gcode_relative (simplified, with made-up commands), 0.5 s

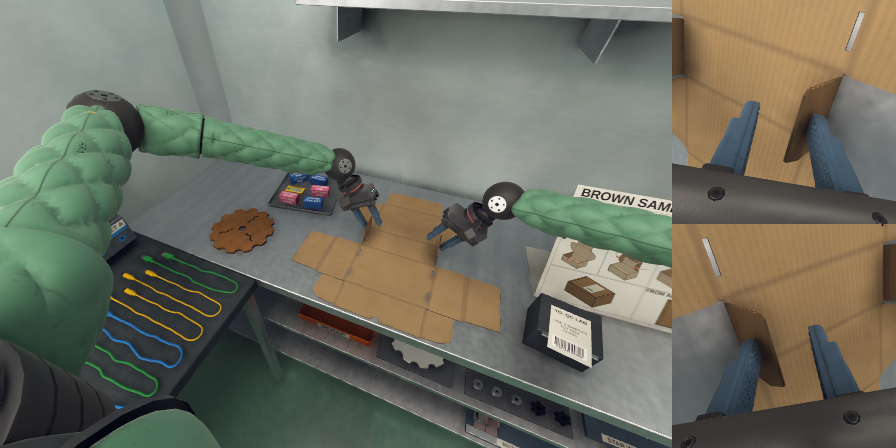R 755 -67 72, 3 51 -86, 6 86 51, 40. L 769 131 72, -3 -51 -86, 6 86 -51, 40. Base. Camera 143 27 656, 69 24 -69, 33 -95 0

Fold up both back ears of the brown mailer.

T1 G91 G1 X2.8 Y40.3 Z-28.0 A-0.7 B0.0 C0.0 S39.7
T2 G91 G1 X-1.7 Y-40.0 Z-27.4 A0.6 B0.0 C0.0 S39.7
